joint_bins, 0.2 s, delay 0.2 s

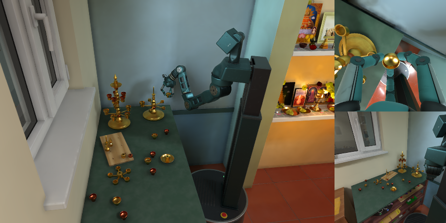R joints 46 42 107 36 -113 140, 463 -317 150, 10 -16 -98, -96 -28 -5, 35, tips 0 -25 152, 23 14 152, -22 13 152. Torso joints 520. Base. Camera 139 1370 1019, 16 -84 -51, -98 -21 3

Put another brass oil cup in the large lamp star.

116 151 79 130 137 116 34 128 128 128 128 128 128 128 128 128 128 128 128 128
